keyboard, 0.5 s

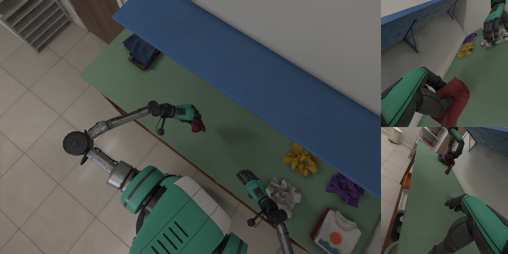R 259 1110 18, -13 97 22, -45 -26 85, 96, tips 15 -12 123, 21 106 124, 4 107 125, -13 107 121, -28 104 102. L 14 1025 317, 38 93 0, -93 38 0, 9, tips 18 -37 124, 21 -63 127, 4 -59 127, -13 -51 122, -28 -52 109. Base. Camera 1219, 0 96 27, 100 0 0

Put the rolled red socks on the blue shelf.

L> a23 r78 w10 i1 q12 l4 x9
